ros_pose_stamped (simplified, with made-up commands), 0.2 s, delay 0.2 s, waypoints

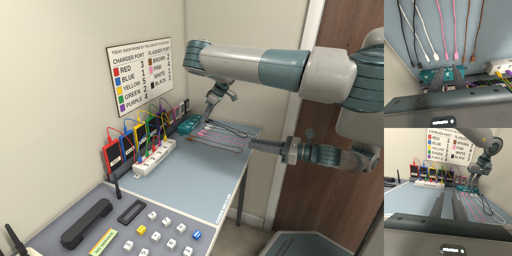R 372 133 113, 96 27 -10, 28 -96 1, 26. L 713 54 83, 39 15 -91, -35 94 0, 27. Base. Camera 7 814 569, 64 -61 -46, -69 -72 -1
right_pose: {position: {x: 0.3718, y: 0.1327, z: 0.1130}, orientation: {x: -0.733, y: -0.106, z: -0.666, w: 0.091}}
right_gripper: {position: 0.0256}
left_pose: {position: {x: 0.7128, y: 0.0540, z: 0.0831}, orientation: {x: -0.172, y: 0.961, z: 0.039, w: 0.211}}
left_gripper: {position: 0.0267}
base: {forward: 0.0000, left: 0.0000, turn_left: 0.000}

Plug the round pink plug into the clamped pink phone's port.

right_pose: {position: {x: 0.3719, y: 0.1334, z: 0.1133}, orientation: {x: -0.732, y: -0.103, z: -0.667, w: 0.095}}
left_pose: {position: {x: 0.7117, y: 0.0523, z: 0.0730}, orientation: {x: -0.174, y: 0.961, z: 0.036, w: 0.210}}
base: {forward: -0.0003, left: -0.0006, turn_left: -0.001}
